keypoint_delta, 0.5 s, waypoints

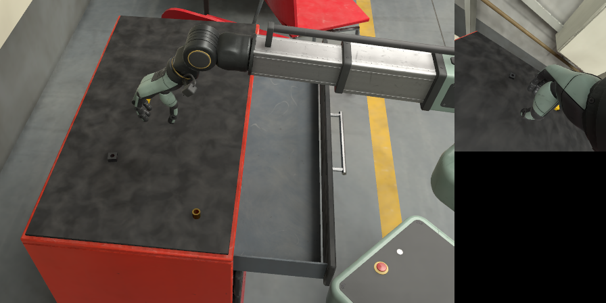R -161 825 838, 1 100 1, -98 1 20, 46, tips 15 17 124, 21 77 125, 4 78 125, -12 78 122. Camera 1032, 0 75 66, 100 0 0

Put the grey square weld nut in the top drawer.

R391551463506500515495500484t500500500i500500500m500500500r500500500
